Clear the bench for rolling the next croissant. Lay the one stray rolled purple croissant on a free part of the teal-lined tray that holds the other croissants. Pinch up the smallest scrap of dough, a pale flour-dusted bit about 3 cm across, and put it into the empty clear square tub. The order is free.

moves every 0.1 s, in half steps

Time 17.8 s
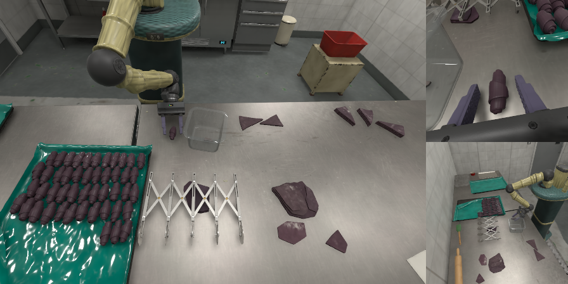C551 R472664387513557419401500484056e431585380

R500500502
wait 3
R500498500
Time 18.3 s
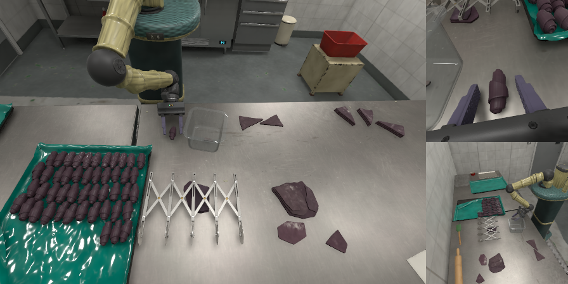C551 R471664387513557419401500484056e431585380

R500498498
hold
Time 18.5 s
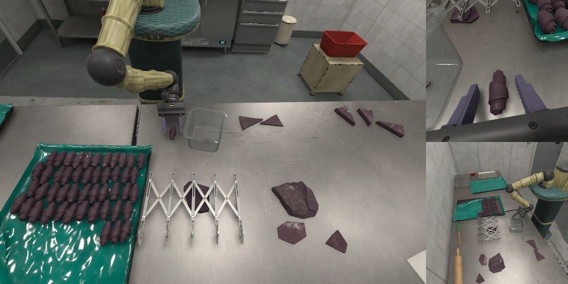C551 R472664387513557419401500484056e431585380

hold
hold
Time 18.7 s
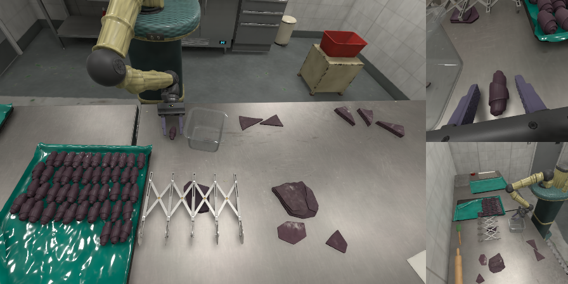C551 R472664387513557419401500484056e431585380

hold
R500500502500500500468
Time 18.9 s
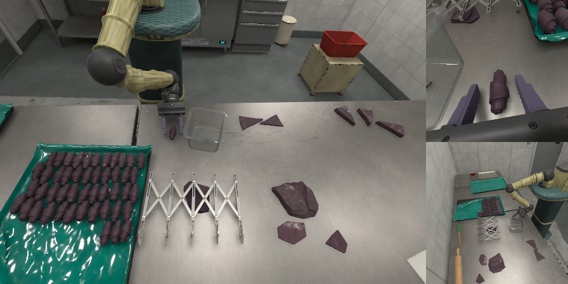C551 R472664387513557419401500484056e431585380

R498500500
hold
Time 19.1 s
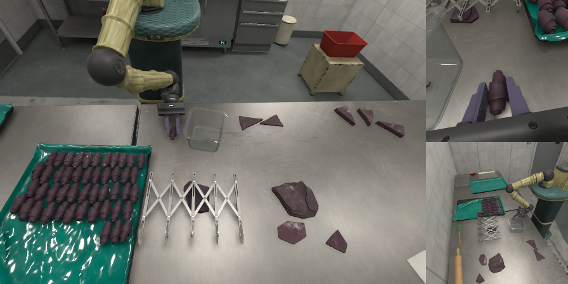C551 R472664387513557419401500484026e431585380

hold
hold
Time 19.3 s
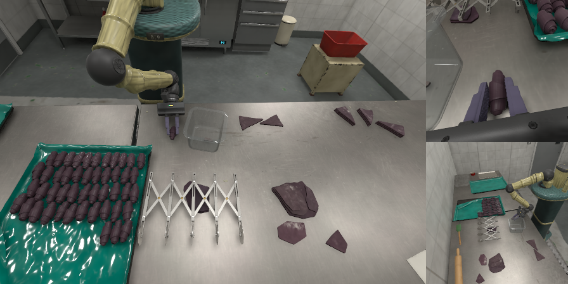C551 R471664387513557419401500484025e431585380

hold
R498474498500502500500
